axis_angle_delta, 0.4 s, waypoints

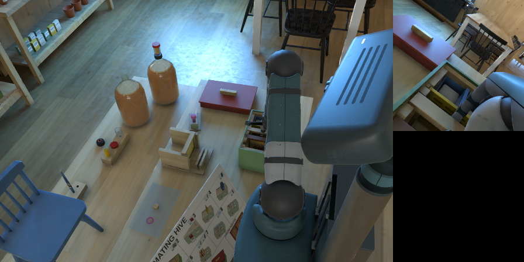R 186 -523 934, 16 -3 -99, 0 -100 3, 6, tips 16 32 124, 16 62 126, 7 45 63. Base. Camera 58 499 2065, 27 -62 -74, -95 -31 -8

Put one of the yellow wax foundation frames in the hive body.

position: 0.0 0.0 -0.2; rotation: -0.23 -0.76 0.61 0.1; gripper: 0.6; thumb: -0.1 -0.2 0.0; index: 0.0 0.0 0.0; middle: 0.0 0.0 0.0
